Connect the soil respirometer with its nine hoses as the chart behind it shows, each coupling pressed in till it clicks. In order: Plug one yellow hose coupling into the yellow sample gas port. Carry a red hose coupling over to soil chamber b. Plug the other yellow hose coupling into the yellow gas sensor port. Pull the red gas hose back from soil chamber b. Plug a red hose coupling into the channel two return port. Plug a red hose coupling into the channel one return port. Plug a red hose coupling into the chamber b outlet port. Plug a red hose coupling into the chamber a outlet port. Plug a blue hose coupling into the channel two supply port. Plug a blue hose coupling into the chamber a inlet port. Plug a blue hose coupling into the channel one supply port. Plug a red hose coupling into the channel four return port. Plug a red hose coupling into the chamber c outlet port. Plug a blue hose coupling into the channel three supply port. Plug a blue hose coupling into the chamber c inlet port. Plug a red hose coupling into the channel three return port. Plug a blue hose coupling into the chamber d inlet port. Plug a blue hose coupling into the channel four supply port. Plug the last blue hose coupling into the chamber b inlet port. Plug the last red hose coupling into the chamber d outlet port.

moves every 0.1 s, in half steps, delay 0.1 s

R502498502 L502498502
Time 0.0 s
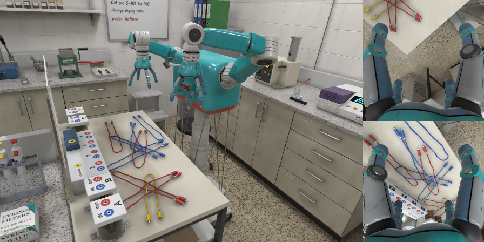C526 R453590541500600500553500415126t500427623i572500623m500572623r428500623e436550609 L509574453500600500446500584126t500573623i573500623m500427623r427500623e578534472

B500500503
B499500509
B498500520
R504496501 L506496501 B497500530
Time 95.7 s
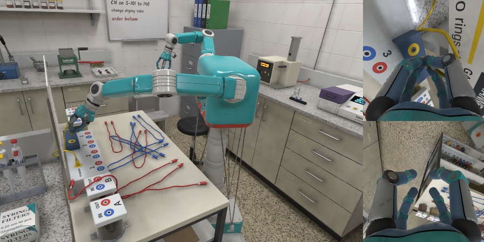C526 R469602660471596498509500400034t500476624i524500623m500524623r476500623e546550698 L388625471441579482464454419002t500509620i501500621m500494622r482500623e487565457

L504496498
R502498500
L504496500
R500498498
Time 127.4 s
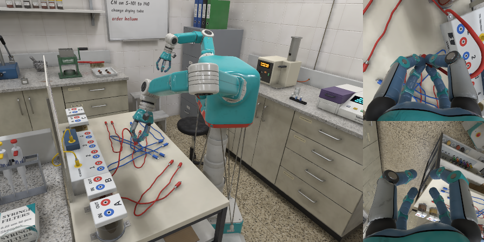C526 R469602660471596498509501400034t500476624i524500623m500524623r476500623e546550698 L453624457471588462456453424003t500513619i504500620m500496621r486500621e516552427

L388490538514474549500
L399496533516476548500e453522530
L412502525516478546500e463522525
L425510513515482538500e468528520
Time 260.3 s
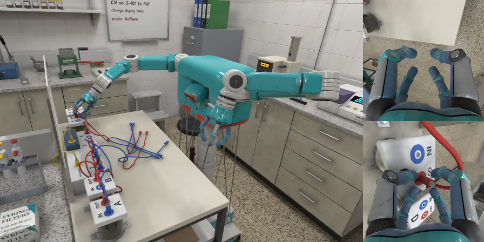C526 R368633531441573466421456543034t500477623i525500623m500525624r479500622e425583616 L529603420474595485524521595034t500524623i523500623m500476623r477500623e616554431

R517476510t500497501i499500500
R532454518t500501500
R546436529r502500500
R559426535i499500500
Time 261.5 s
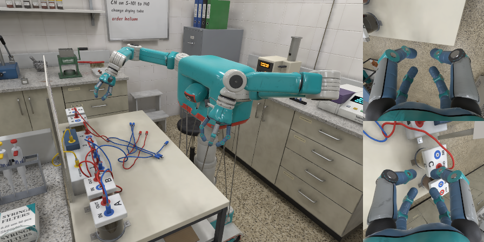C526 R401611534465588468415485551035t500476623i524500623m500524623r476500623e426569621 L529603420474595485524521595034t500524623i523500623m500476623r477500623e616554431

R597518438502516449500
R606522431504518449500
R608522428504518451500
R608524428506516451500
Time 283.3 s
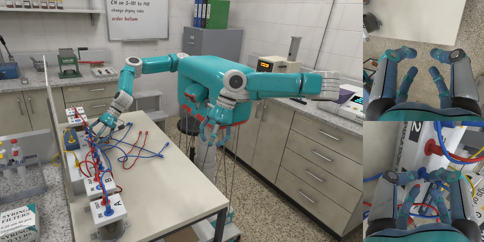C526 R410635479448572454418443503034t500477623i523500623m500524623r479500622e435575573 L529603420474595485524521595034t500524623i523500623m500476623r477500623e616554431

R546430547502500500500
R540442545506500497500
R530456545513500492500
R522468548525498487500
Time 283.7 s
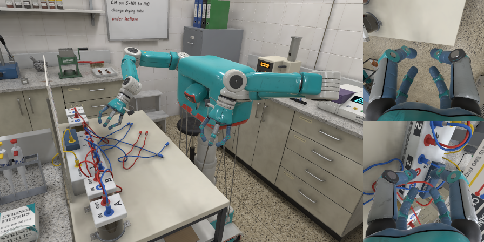C526 R419622488449574456417444501035t500476623i523500623m500524623r477500623e433564581 L529603420474595485524521595034t500524623i523500623m500476623r477500623e616554431

R517474552534498482500
R509482557541496477500
R502490562547496472500
R497498573549496470500
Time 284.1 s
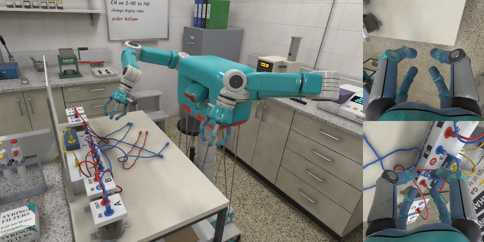C526 R422618500463590476410459487035t500476623i523500623m500524623r477500623e433559583 L529603420474595485524521595034t500524623i523500623m500476623r477500623e616554431

R494506583548494468500e497494510
R490514598548494468500
R487516606546496468500
R488522600546496466500
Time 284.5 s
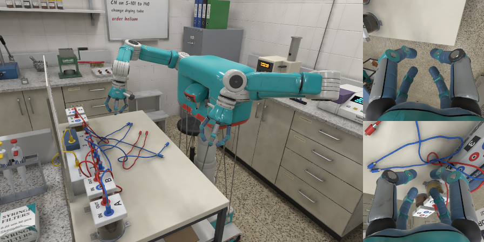C526 R422621520486599509404489473035t500476623i523500623m500524623r477500623e431559587 L529603420474595485524521595034t500524623i523500623m500476623r477500623e616554431

R488524586546494466500
R491530576546494466500
R493536571544496466500e501530478
R492544567539496471500e505520473
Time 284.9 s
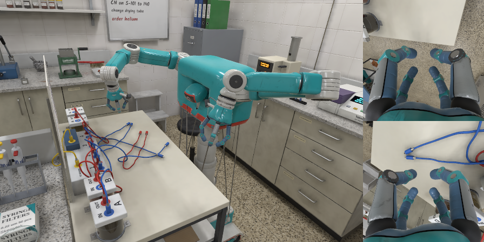C526 R420627539511591541407524472035t500476623i523500623m500524623r477500623e430566586 L529603420474595485524521595034t500524623i523500623m500476623r477500623e616554431

R491550562533496476500e505524477
R493554555522498483500e498532498
R494554551513500490500e494528513
R497544541e492522517 Le498498500
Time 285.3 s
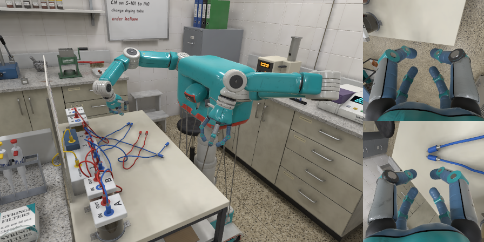C526 R419638552524578558413544477035t500476623i523500623m500524623r477500623e430571585 L529603420474595485524521595034t500524623i523500623m500476623r477500623e616554431

R499526524
R499508510
hold
R502498500
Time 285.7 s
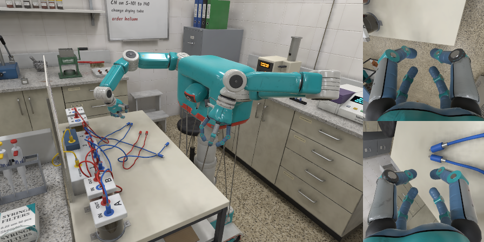C526 R419643557525576559414545478035t500476623i523500623m500524623r477500623e429573587 L529603420474595485524521595034t500524623i523500623m500476623r477500623e616553431

hold
R502500500
R506506503
R511516507
R516528512500502500500
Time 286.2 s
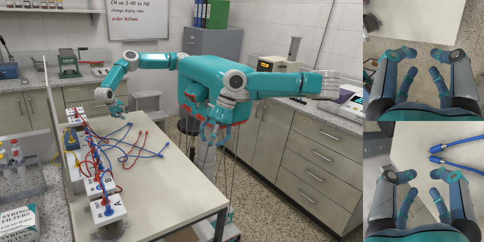C526 R420645557525577559414545478035t500476623i523500623m500524623r477500623e429574587 L529603420474595485524521595034t500524623i523500623m500476623r477500623e616553431

R520538514500504500500
R520542514500506500500
R516538512
R511534509498502500500
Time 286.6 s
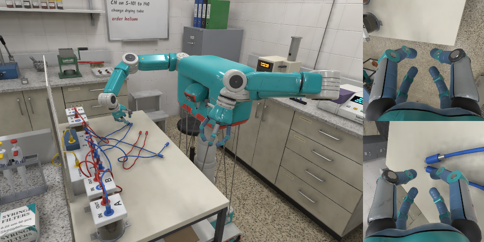C526 R423654560527576559413545481035t500476623i523500623m500524623r477500623e428579589 L529603420474595485524521595034t500524623i523500623m500476623r477500623e616553431

R507530507
R505526505
R502518504
R500512502
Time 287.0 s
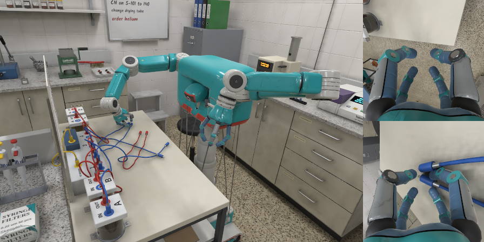C526 R424659561527577558413545480032t500476623i521500622m500521622r477500623e428582590 L529603420474595485524521595034t500524623i523500623m500476623r477500623e616553431

Rt500506499i498500501m500498501r504500500
R500510504t500506500
Ri499500502m500499502r505500500
Rt500505500i504500502m500505502r505500500
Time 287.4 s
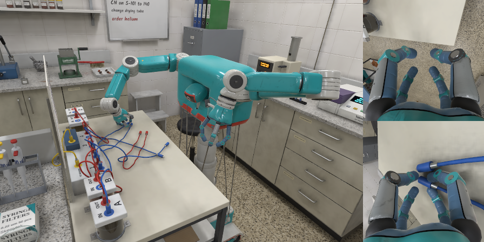C526 R424659560527577558413545480023t500481623i517500622m500517621r480500623e428582589 L529603420474595485524521595034t500524623i523500623m500476623r477500623e616553431

Rt500505500r505500501
Rt500505500r505500500
Rt500505500r505500500
Rt500505500m500505502r506500500
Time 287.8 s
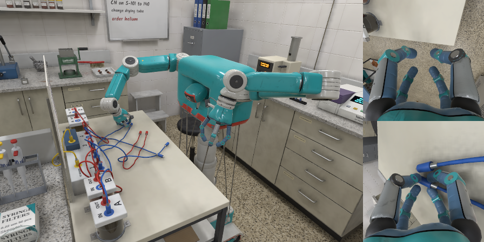C526 R424659560527577558413545480017t500487623i517500622m500518621r485500623e428582589 L529603420474595485524521595034t500524623i523500623m500476623r477500623e616553431

Rt500505500r506500500
Rt500505500r506500500
Rt500505500r506500500
Rt500507496i494500498m500494498r511500494
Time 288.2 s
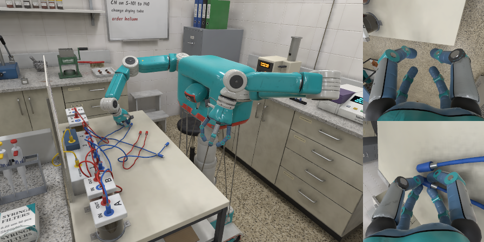C526 R424659561527577558413545480013t500492624i517500622m500518621r490500625e428582589 L529603420474595485524521595034t500524623i523500623m500476623r477500623e616553431

Rt500521484i473500483m500474484r531500475
Rt500522483i472500481m500472482r532500473
Rt500518486i476500484m500476485r529500476
Rr528500478
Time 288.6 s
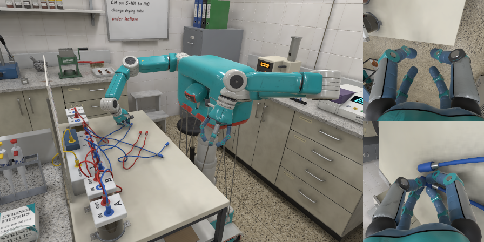C526 R424659561527577558413545481005t500496621i514500621m500515620r493500622e428582589 L530603420474595485524521595034t500524623i523500623m500476623r477500623e616553431

Rt500516488i476500483r528500477
Rt500517488i475500483m500475484
Rt500517487i474500481m500474482r529500475
Rt500518486i473500480m500473481r530500474
R502500502i472500480r531500473
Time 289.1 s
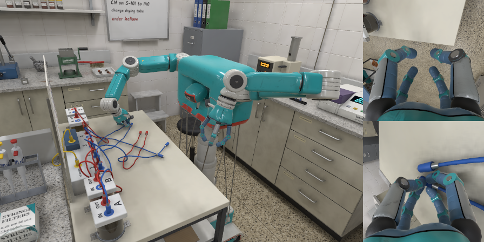C526 R424659561527577559413545481005t500497620i514500621m500515621r493500622e428582589 L529603420474595485524521595034t500524623i523500623m500476623r477500623e616553431

R502488502t500519485i471500478m500472479r532500471
R500476502t500519485i470500477m500471478e498478502
R500468502t500519485i470500476m500470477r532500470
R502474500t500519484i469500475m500469476r533500468
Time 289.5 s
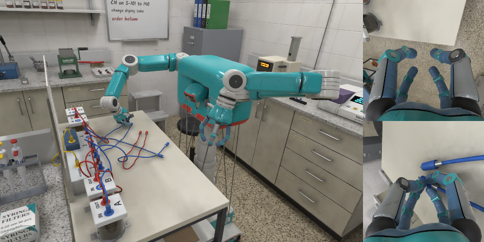C526 R424655561527577558413545480004t500498619i514500621m500515621r494500622e428578590 L529603420474595485524521595034t500524623i523500623m500476623r477500623e616553431

hold
hold
hold
R500496502
Rm500469475
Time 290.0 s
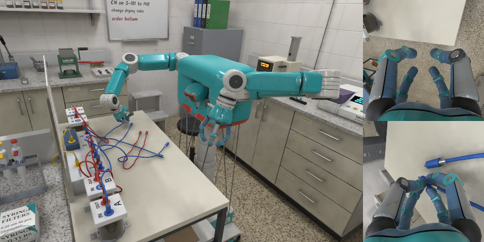C526 R424654561527577558413545480004t500498619i514500621m500515621r494500622e428578590 L529603420474595485524521595034t500524623i523500623m500476623r477500623e616553431

hold
hold
R502486500
R502472500
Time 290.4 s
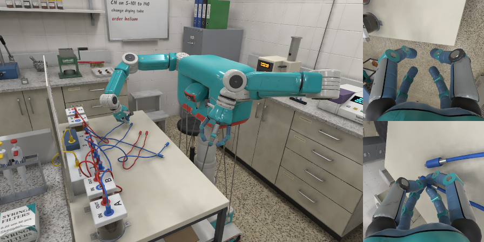C526 R424653561527577558413545480004t500498619i514500621m500515621r494500622e428577591 L529603420474595485524521595034t500524623i523500623m500476623r477500623e616553431

R500450500498502502500
R500436502497502506500
R498428498490504513500
R496432497483506522500
